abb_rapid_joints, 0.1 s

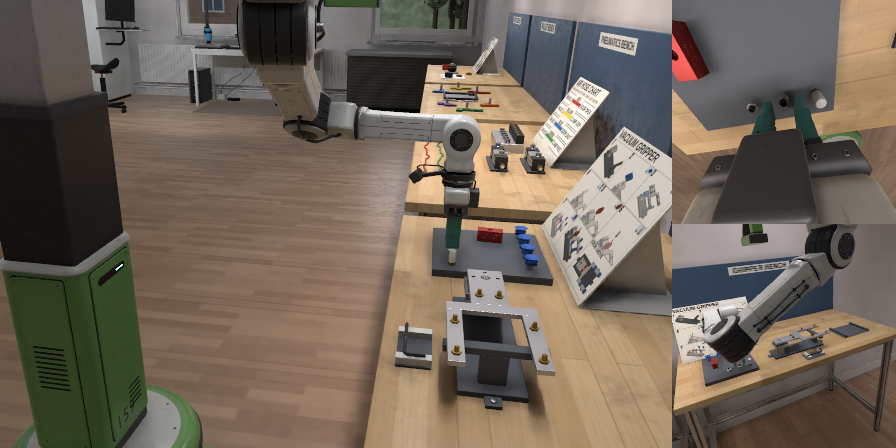R joints -102 60 97 101 -59 -89 -2, 632 276 54, 0 0 -100, 0 -100 0, 30. Torso joints 540. Base. Camera 583 -906 528, -16 92 -36, 98 18 2
MoveAbsJ [-101.5,59.7,97.2,101.2,-59.1,-89.3,-1.7], vmax, fine, tool0;
g_MoveTo 29.8;
Set_torso [540.3];
Set_base [0.0,0.0,0.0];

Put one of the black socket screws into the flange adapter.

MoveAbsJ [-101.6,58.9,97.9,100.3,-58.1,-88.4,-1.2], vmax, fine, tool0;
Set_base [0.2,0.0,0.0];
